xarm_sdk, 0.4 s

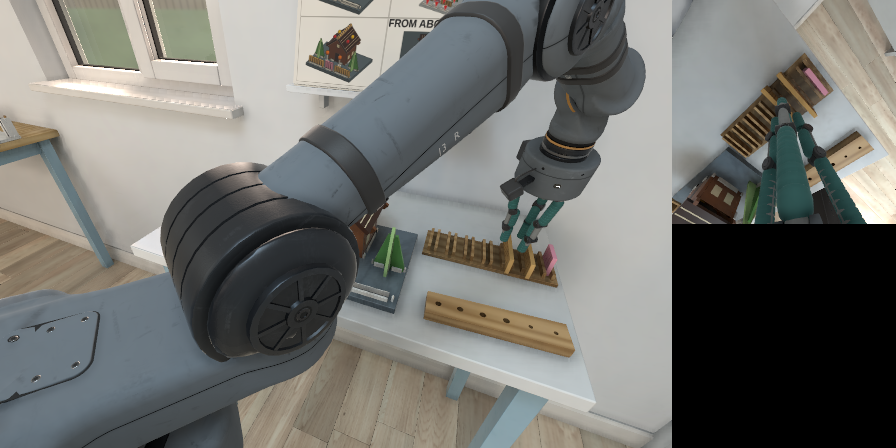R 635 -372 889, 21 -1 -98, -1 -100 1, 27. Base. Camera 48 -207 1248, 77 29 -56, 36 -93 1
arm.set_servo_cartesian([635.3, -372.2, 889.1, 179.7, -12.0, -0.7])
arm.set_gripper_position(178)
base.move(0.0, 0.0, 0.0)

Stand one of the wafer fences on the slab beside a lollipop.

arm.set_servo_cartesian([637.5, -371.6, 880.2, 179.7, -12.0, -0.7])
base.move(0.0, -0.1, 0.0)
